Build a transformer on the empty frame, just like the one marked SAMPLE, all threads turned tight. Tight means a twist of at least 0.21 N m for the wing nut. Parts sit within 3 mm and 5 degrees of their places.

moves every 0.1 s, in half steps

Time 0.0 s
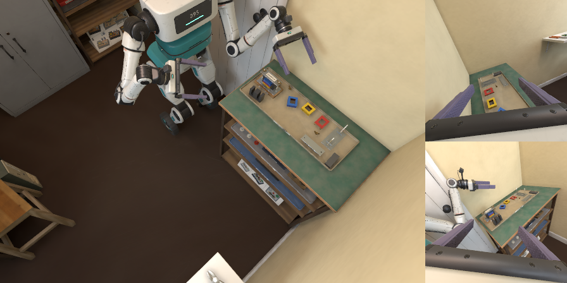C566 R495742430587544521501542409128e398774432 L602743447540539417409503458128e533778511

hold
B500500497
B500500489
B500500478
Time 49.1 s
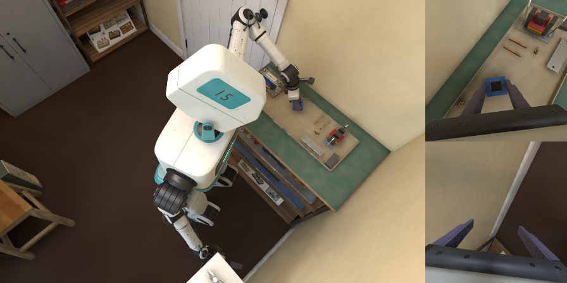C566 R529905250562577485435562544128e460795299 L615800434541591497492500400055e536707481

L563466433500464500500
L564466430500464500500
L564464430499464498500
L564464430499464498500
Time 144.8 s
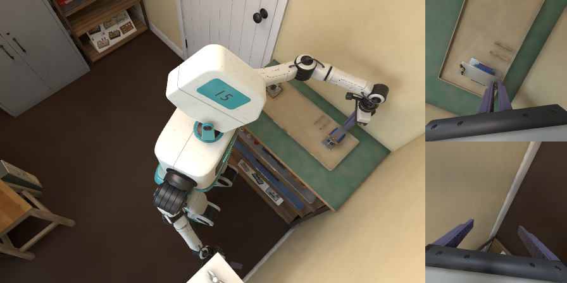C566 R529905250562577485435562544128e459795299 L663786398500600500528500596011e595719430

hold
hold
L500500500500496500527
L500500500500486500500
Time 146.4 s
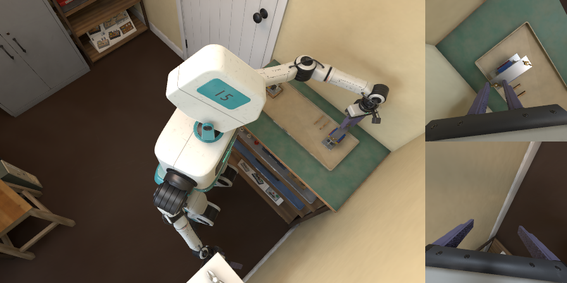C566 R529905250562577485435562544128e459795299 L663786398500600500405500468038e595720429

L500500500500400500500
L500500500500406500500
L500500500500442500500
L500500500500480500500
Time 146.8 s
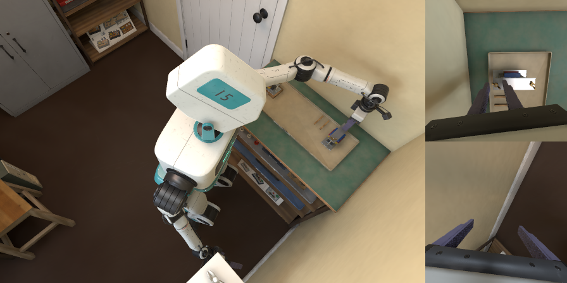C566 R529905250562577485435562544128e459795299 L663786398500600500436500423038e595720429

hold
hold
L500500500500504500463
L500500500500514500500
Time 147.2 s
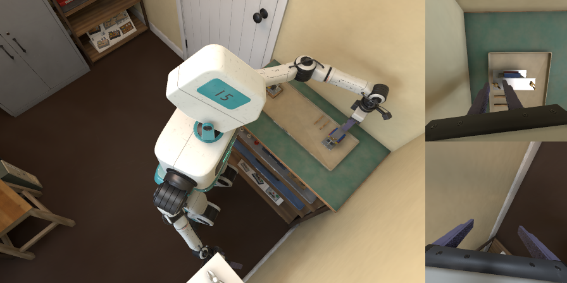C566 R529905250562577485435562544128e459795299 L663786398500600500434500425038e595720429

L500500500500550500500
L500500500500584500500
L500500500500598500500
L500500500500600500500
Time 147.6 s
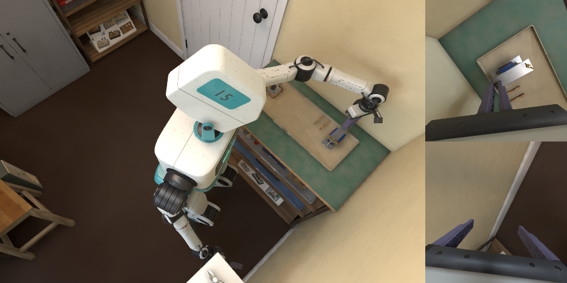C566 R529905250562577485435562544128e459795299 L663786398500600500403500477011e595720429

L499500498500600500500e499492503
L499500498500602500500
L499500498500602500500
L497500499500600500500
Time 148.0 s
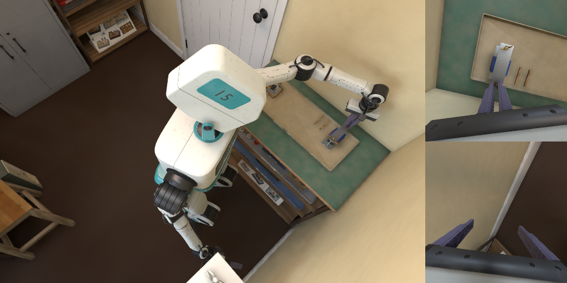C566 R529905250562577485435561544128e459795299 L663786398501600500414500552010e595719430

L497500499500600500500
L497500499501602502500
L497500499501602502500
L497500499501602502500
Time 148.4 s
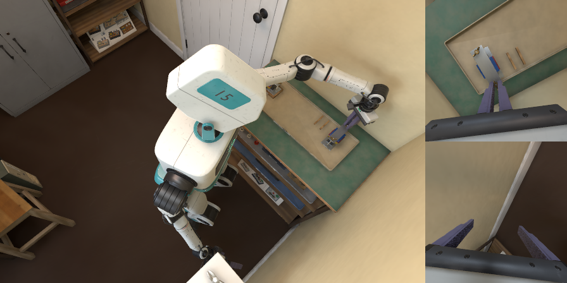C566 R529905250562577485435561544128e459795299 L663786398501600500475500597011e595720430

L496500500501602502500
L496500502501594502500
L496500502501558502500
hold
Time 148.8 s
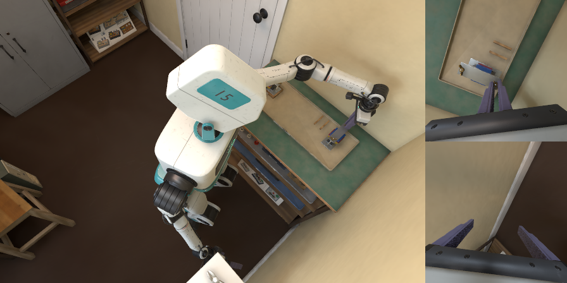C566 R529905250562577485435561544128e459795299 L663786397500600500529500596011e595720430

hold
hold
L496500502501496502527
L496500502501486502500
L498500501501450502500
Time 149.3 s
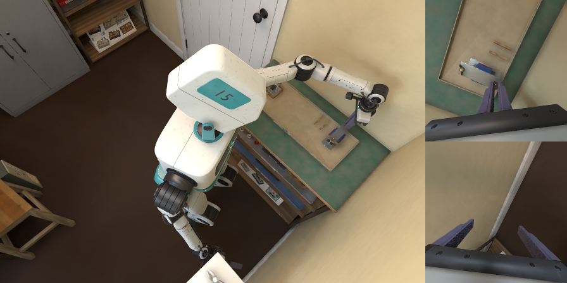C566 R529905250562577485435561544128e459795299 L663786398500600500525500597016e595720430

L498500501500416500500
L500500500500402500500
L501500502500398500500
L500500500500398500500
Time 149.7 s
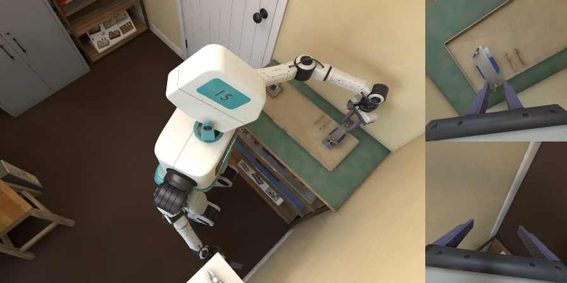C566 R529905250562577485435562544128e459795299 L663786398500600500457500590038e595720430

L500500500500400500500
L500500500500400500500
L499500498500398500500
L500500500500398500500e500494500
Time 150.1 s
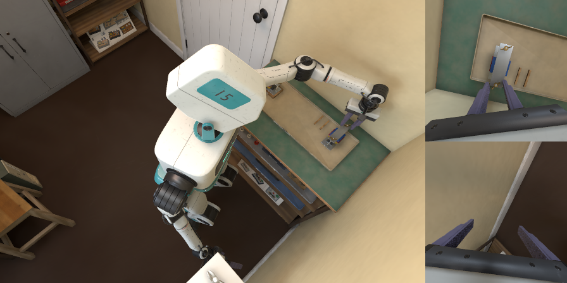C566 R529905250562577485435562544128e459795299 L663786398500600500406500535038e595720430

L500500500500400500500
L502500499500400500500
L500500500500400500500
L500500500500398500500
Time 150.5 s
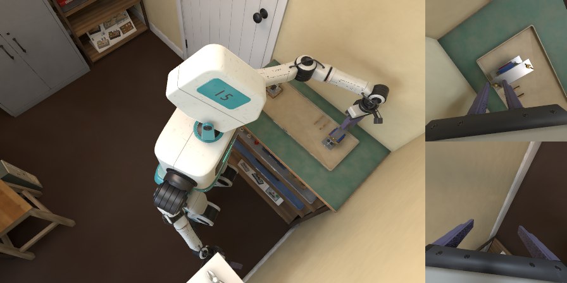C566 R529905250562577485435561544128e459795299 L663786397500600500409500460038e595720429

L501500502499406498500
L500500500499442498500
L500500500500480500500
hold
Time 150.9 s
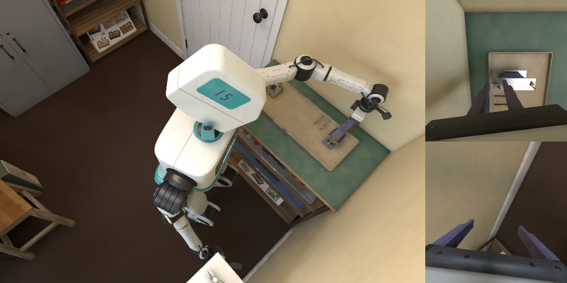C566 R529905250562577485435562544128e459795299 L663786398500600500436500423038e595720430

hold
L500500500500504500462
L500500500500514500500
L500500500500548500500
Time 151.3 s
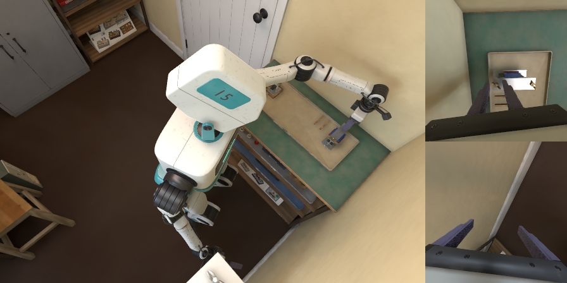C566 R529905250562577485435562544128e459795299 L663787398500600500432500426038e595720429

L500500500500584500500
L500500500500598500500
L500500500500600500500
L500500500500602500500
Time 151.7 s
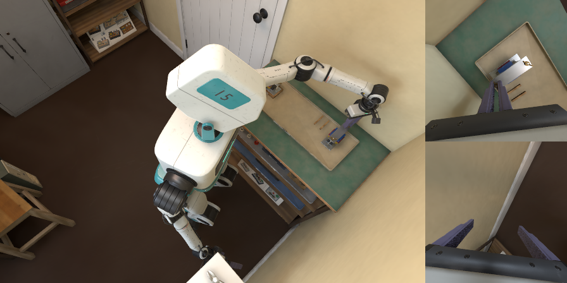C566 R529905250562577485435562544128e459795299 L663787398500600500401500487011e595720430

L500500500500602500500
L500500500500600500500
L500500500500600500500
L500500500500602500500
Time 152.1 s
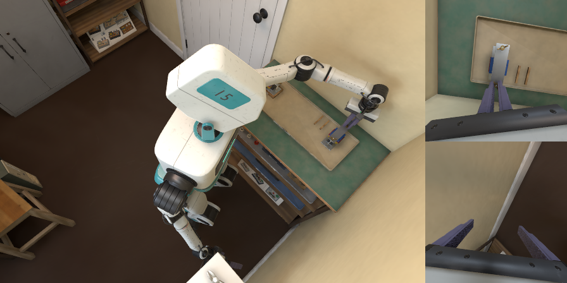C566 R529905250562577485435562544128e459795299 L663787398500600500420500560011e595720430

L500500500500602500500
L502500499500600500500
L502500499500600500500
L502500499500602500500
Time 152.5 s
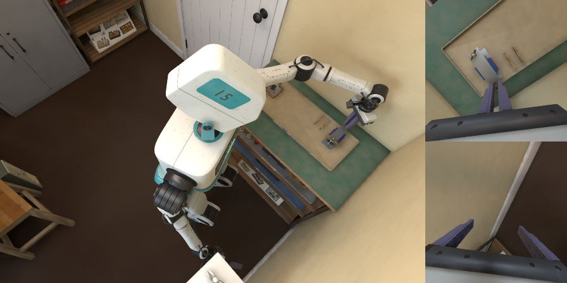C566 R529905250562577485435562544128e459795299 L663787398500600500484500599011e595720430

L502500499500594500500
L502500499500558500500
L502500499500520500500
hold
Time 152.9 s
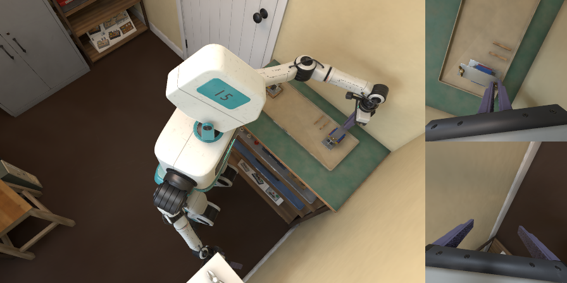C566 R529905250562577485435562544128e459795299 L663787398500600500529500596011e595720430

hold
L502500499500496500527
L502500499500486500500
L502500499500450500500
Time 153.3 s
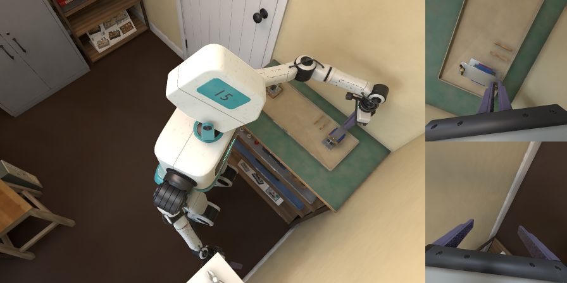C566 R529905250562577485435562544128e459795299 L663787398499600500521500598011e595720429

L502500499499416498500
L502500499499400498500e502494504
L498502501500398500500
L500500500500398500500
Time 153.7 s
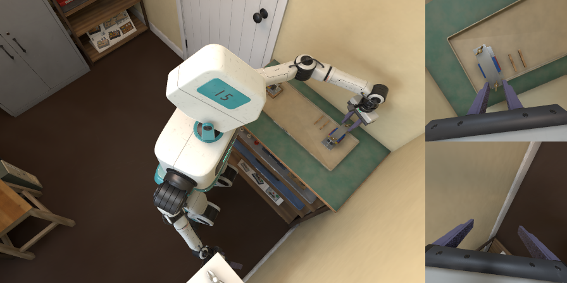C566 R529905250562577485435562544128e459795299 L663787398500600500449500586038e595720430

L500500500500398500500
L500500500500400500500
L500500500500400500500
L500500500500398500500
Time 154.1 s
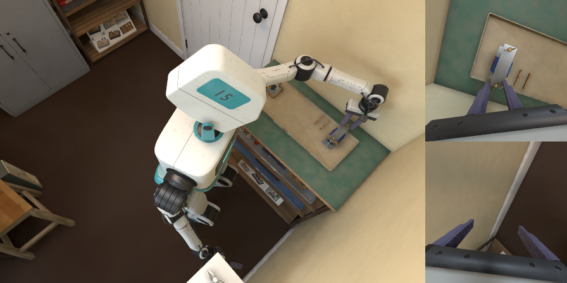C566 R529905250562577485435562544128e459795299 L663787398500600500403500525038e595720430

L500500500500398500500
L500500500500400500500
L500500500500400500500
L500500500500400500500
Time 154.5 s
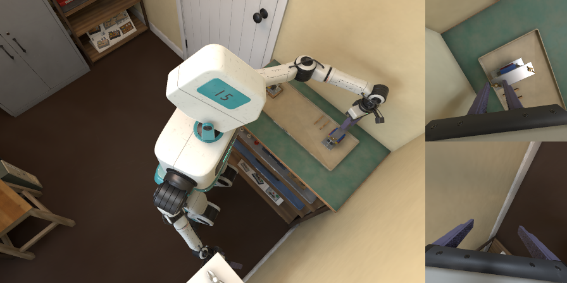C566 R529905250562577485435562544128e459795299 L663787398500600500413500451038e595720429

L500500500500406500500
L500500500500442500500
L500500500500480500500
hold
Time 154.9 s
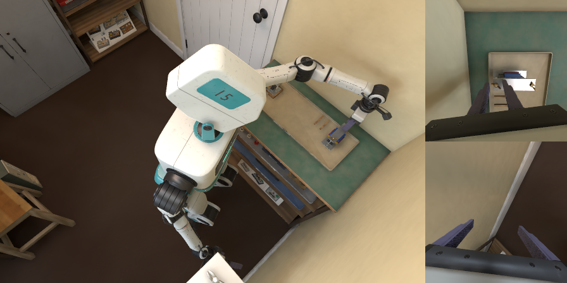C566 R529905250562577485435562544128e459795299 L663787398500600500436500423038e595720429

hold
L498500501500504500462
L498500501500508500500
L500500500500510500500
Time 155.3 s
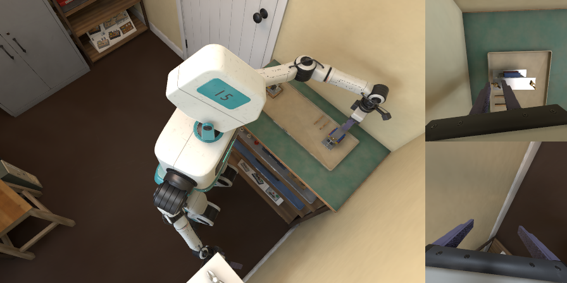C566 R529905250562577485435562544128e459795299 L663787398500600500433500426023e595720429

L500500500500518500500
L500500500500554500500
L500500500500594500500
L500500500500612500500
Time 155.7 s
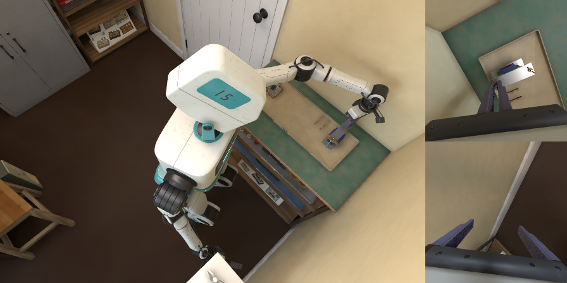C566 R529905250562577485435562544128e459795299 L663787398500600500405500468011e595720430

L500500500500616500500
L500500500500618500500
L500500500500616500500
L500500500500616500500
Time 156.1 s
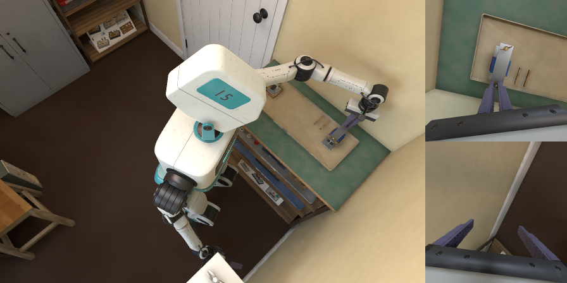C566 R529905250562577485435562544128e459795299 L663787398500600500415500553011e595721430

L500500500500616500500e501492502
L500500500500616500500
L500500500500616500500
L500500500501618502500
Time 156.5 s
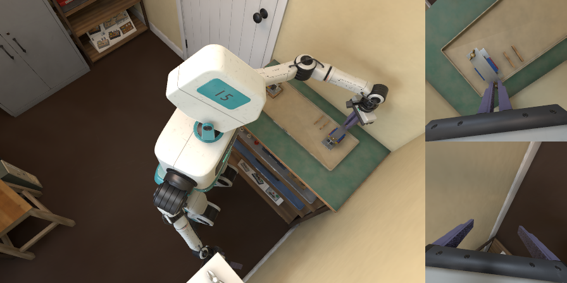C566 R529905250562577485435562544128e459795299 L663787398500600500488500599011e595720430

L500500500501610502500
L500500500500566500500
L500500500500522500500
L500500500500504500500
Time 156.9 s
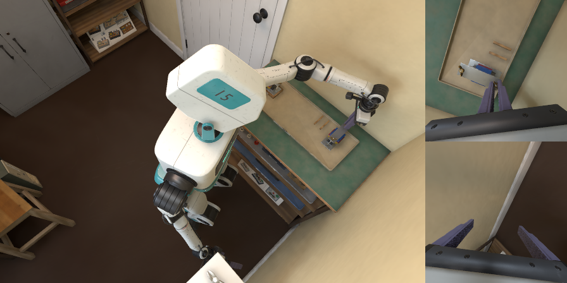C566 R529905250562577485435562544128e459795299 L663787398500600500529500596011e595720430

hold
L500500500500500500527
L500500500500496500500
L500500500500486500500
L500500500500452500500
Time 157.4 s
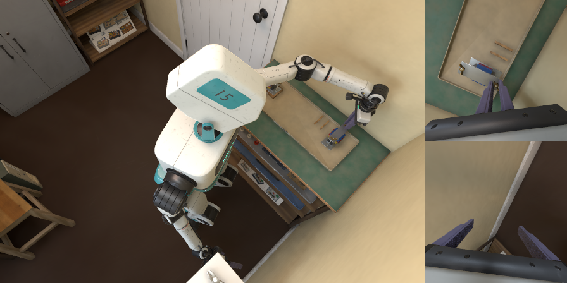C566 R529905250562577485435562544128e459795299 L663787398500600500520500598027e595720430

L500500500500416500500
L500500500500402500500
L500500500500400500500
L500500500500400500500
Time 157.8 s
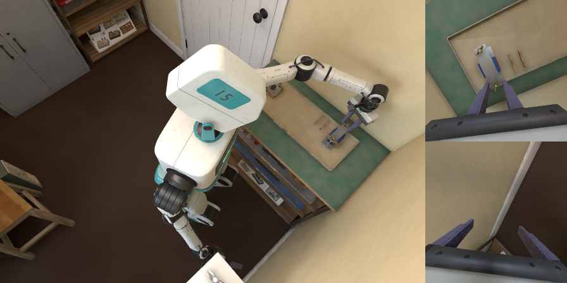C566 R529905250562577485435562544128e459795299 L663787398500600500448500586038e595720430

L500500500500398500500
L500500500500398500500
L500500500500400500500
L500500500500400500500
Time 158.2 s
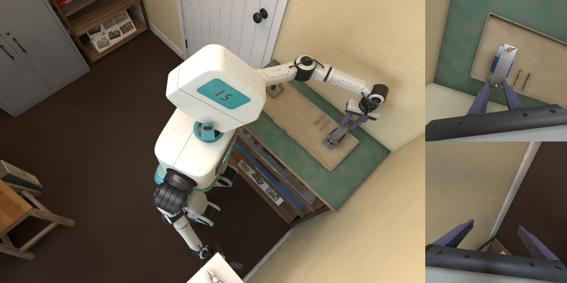C566 R529905250562577485435562544128e459795299 L663787398500600500403500525038e595720430

L500500500500398500500
L500500500500398500500
L500500500500400500500e499494503
L500500500500400500500
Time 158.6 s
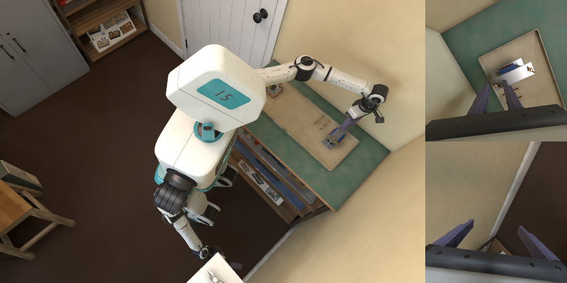C566 R529905250562577485435562544128e459795299 L663787398500600500413500450038e595720429

L500500500500406500500
L500500500500442500500
L500500500500480500500
hold
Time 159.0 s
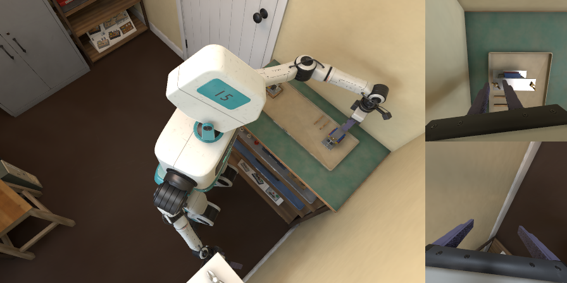C566 R529905250562577485435562544128e459795299 L663787398500600500436500423038e595720429

hold
L500500500500504500462
L500500500500514500500
L500500500500550500500
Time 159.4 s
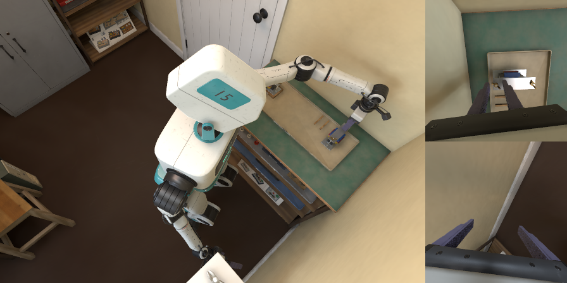C566 R529905250562577485435562544128e459795299 L663787398500600500429500430038e595720429

L500500500500584500500
L500500500500598500500
L500500500500600500500
L500500500500600500500
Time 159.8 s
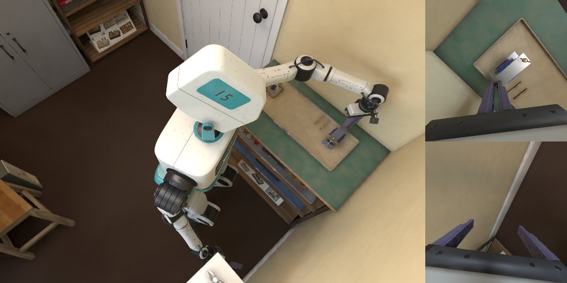C566 R529905250562577485435561544128e459795299 L663787398500600500400500496011e595720430

L500500500500602500500
L500500500500602500500
L499500498500600500500
L497500499500600500500
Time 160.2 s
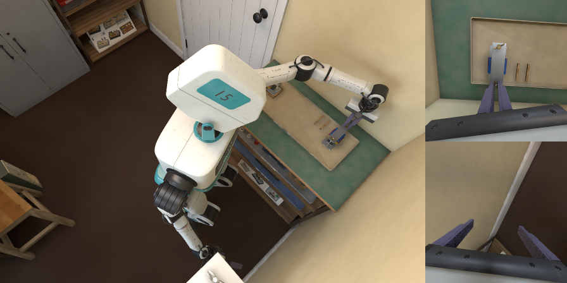C566 R529905250562577485435561544128e459795299 L663787398500600500426500567011e595720430

L497500499500602500500
L498500501501602502500
L498500501501602502500
L498500501501602502500
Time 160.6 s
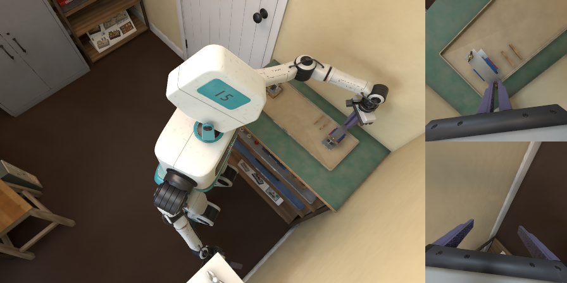C566 R529905250562577485435561544128e459795299 L663787398500600500494500600011e595720430

L498500501501594502500
L498500501500558500500
hold
hold
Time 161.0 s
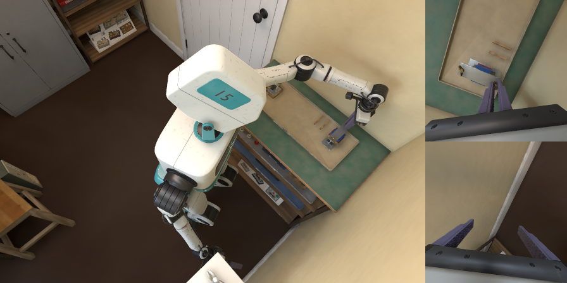C566 R529905250562577485435561544128e459795299 L663787398501600500529500596011e595720430

L498500501501500502500
hold
hold
L498500501500494500527
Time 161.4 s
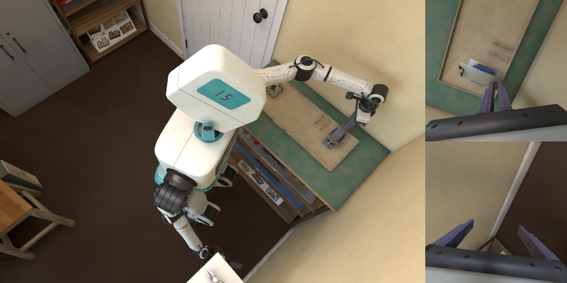C566 R529905250562577485435561544128e459795299 L663787398500600500529500596011e595720430

L498500501500484500500
L498500501501450502500
L500500500501416502500
L500500500500402500500
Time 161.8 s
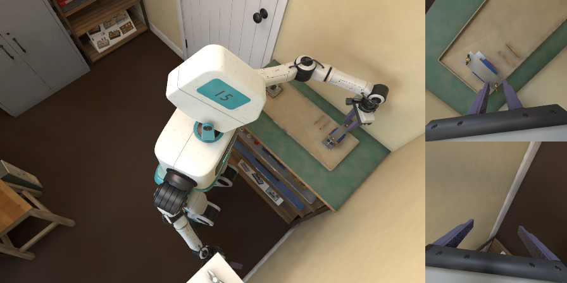C566 R529905250562577485435561544128e459795299 L663787398500600500484500599038e595720429

L500500500500400500500e499494503
L500500500500400500500
L500500500500398500500
L500500500500398500500
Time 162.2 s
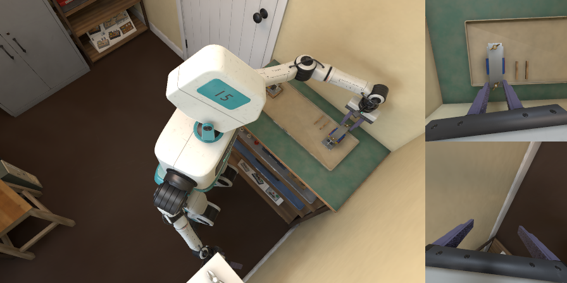C566 R529905250562577485435562544128e459796299 L663787398500600500420500560038e595720430

L500500500500400500500
L500500500500400500500
L500500500500398500500
L500500500500398500500
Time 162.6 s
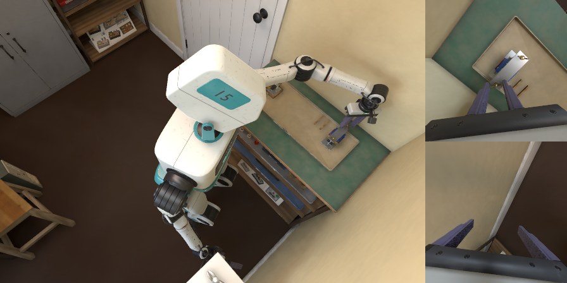C566 R529905250562577485435562544128e459796299 L663787398500600500401500487038e595720430

L500500500500400500500
L500500500500400500500
L500500500500406500500
L500500500500442500500
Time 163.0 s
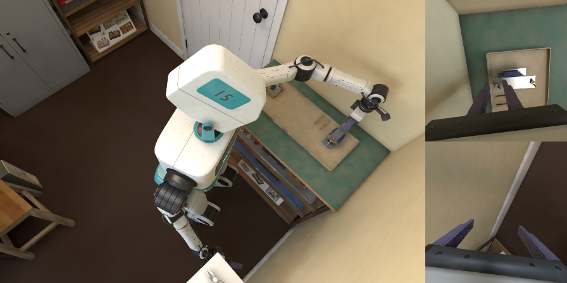C566 R529905250562577485435562544128e459796299 L663787398500600500433500426038e595720430

L500500500502480499500
hold
hold
L500500500498506501462
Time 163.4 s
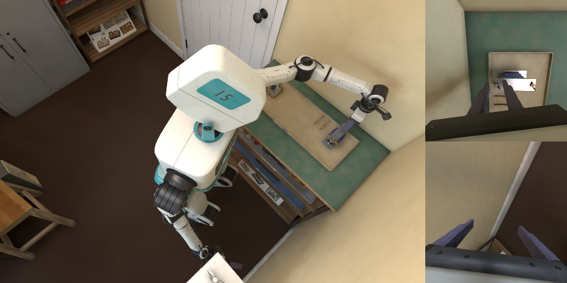C566 R529905250562577485435562544128e459796299 L663787398500600500436500424038e595720430

L500500500498514501500
L500500500500548500500
L500500500500584500500
L500500500500598500500
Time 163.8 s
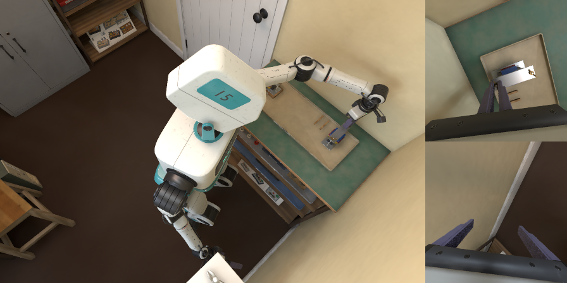C566 R529905250562577485435562544128e459796299 L663787398500600500409500459011e595720430

L500500500500600500500
L500500500500600500500
L500500500500600500500
L500500500500600500500
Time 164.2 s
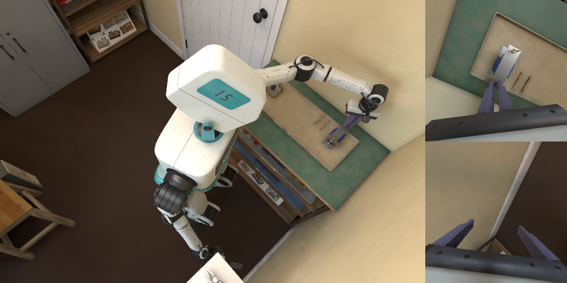C566 R529905250562577485435562544128e459796299 L663787398500600500406500534011e595721430

L500500500500602500500
L500500500500602500500
L500500500500600500500e502492499
L500500500500600500500
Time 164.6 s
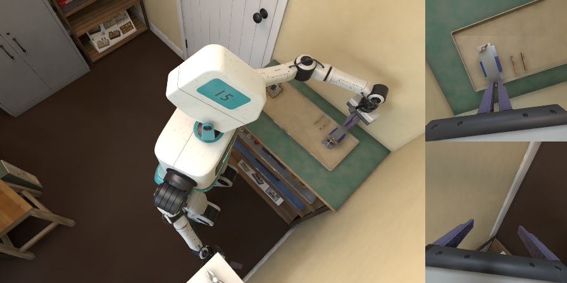C566 R529905251562577485435562544128e459795299 L663787398500600500456500590011e595720430

L500500500500602500500
L498500501500602500500
L498500501500594500500
L498500501500558500500
